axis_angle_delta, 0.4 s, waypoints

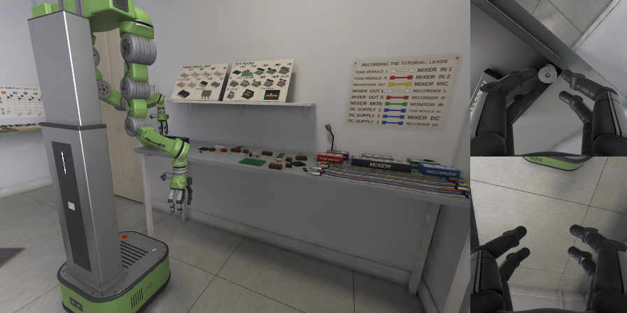R 36 -435 660, 0 0 -100, 98 22 0, 60, tips 18 -38 147, 18 38 147, -18 38 147, -18 -38 147. L 607 189 867, 3 -6 -100, 81 58 -1, 34, tips 19 25 146, 18 -25 146, -18 -25 146, -18 25 147. Base. Camera -655 -1023 1107, 88 42 -24, 44 -90 2

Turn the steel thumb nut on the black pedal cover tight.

right position: 0.0 0.0 0.0; rotation: 0.11 -0.99 0.01 0.1; thumb: 0.0 0.0 0.0; index: 0.0 0.0 0.0; middle: 0.0 0.0 0.0; ring: 0.0 0.0 0.0
left position: 0.7 1.3 0.0; rotation: 0.00 0.00 1.00 51.3; thumb: 0.0 0.0 0.0; index: 0.0 0.0 0.0; middle: 0.0 0.0 0.0; ring: 0.0 0.0 0.0
base: 0.0 0.0 0.0
